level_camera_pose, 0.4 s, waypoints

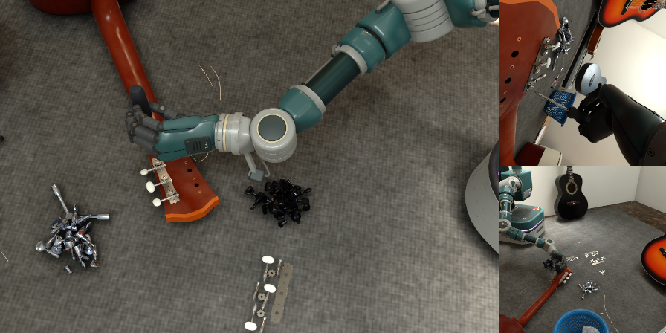R -104 854 530, -68 25 68, -72 -6 -69, 18, tips 3 28 123, 21 61 125, 4 63 126, -13 65 123, -25 61 109. Camera 1004, 7 88 46, 100 -8 0
R474714383432525568428494431018t500500500i500500500m500500500r500500500l500500500

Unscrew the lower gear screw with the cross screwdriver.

R474714383483525595402505482003t505523493i500489496m501494498r500496499l498502500
